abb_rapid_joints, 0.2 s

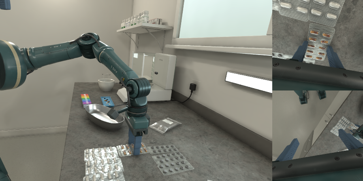R joints 151 0 -108 60 151 -108 60, 351 29 412, 0 0 -100, 0 100 0, 110. L joints -64 139 40 76 -61 66 -115, 543 345 15, 1 0 -100, -71 71 0, 53. Torso joints 367. Camera 760 -114 350, -43 87 -26, 89 46 8
T_ROB_R: MoveAbsJ [151.2,-0.1,-107.7,60.1,151.2,-108.0,60.4], vmax, fine, tool0;
T_ROB_R: g_MoveTo 110.0;
T_ROB_L: MoveAbsJ [-63.8,139.0,40.0,76.0,-61.2,65.8,-115.1], vmax, fine, tool0;
T_ROB_L: g_MoveTo 52.9;
Set_torso [367.0];

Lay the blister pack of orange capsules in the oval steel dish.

T_ROB_L: MoveAbsJ [-62.7,138.8,39.9,76.3,-61.0,66.6,-114.7], vmax, fine, tool0;
T_ROB_L: g_MoveTo 50.9;
